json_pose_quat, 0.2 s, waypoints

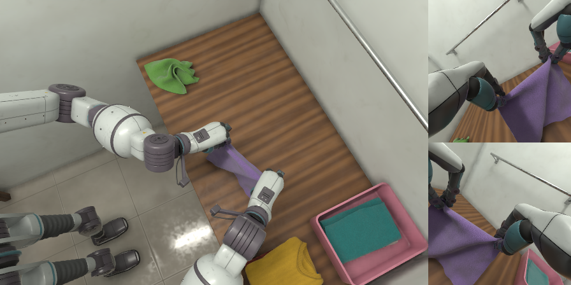R 765 -149 216, 36 21 -91, 80 45 41, 0, tips 22 44 154, 30 64 156, 7 64 155. L 697 30 215, 41 5 -91, -90 -11 -41, 0, tips 24 -46 154, 31 -66 156, 5 -62 154. Base. Camera 529 -256 1148, 14 30 -94, 90 -43 0
{"right": {"position": [0.765, -0.149, 0.216], "rotation": [0.104, 0.494, 0.844, 0.182], "gripper": 0.000, "thumb": [0.022, 0.044, 0.154], "index": [0.030, 0.064, 0.156], "middle": [0.007, 0.064, 0.155]}, "left": {"position": [0.697, 0.030, 0.215], "rotation": [0.158, -0.733, 0.647, -0.139], "gripper": 0.000, "thumb": [0.024, -0.046, 0.154], "index": [0.031, -0.066, 0.156], "middle": [0.005, -0.062, 0.154]}, "base": [0.000, 0.000, 0.000]}

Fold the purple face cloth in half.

{"right": {"position": [0.750, -0.151, 0.230], "rotation": [0.120, 0.513, 0.827, 0.197], "thumb": [0.025, 0.078, 0.140], "index": [0.028, 0.040, 0.144], "middle": [0.007, 0.052, 0.149]}, "left": {"position": [0.694, 0.033, 0.228], "rotation": [0.168, -0.707, 0.669, -0.158], "thumb": [0.025, -0.080, 0.139], "index": [0.028, -0.040, 0.144], "middle": [0.007, -0.053, 0.149]}}
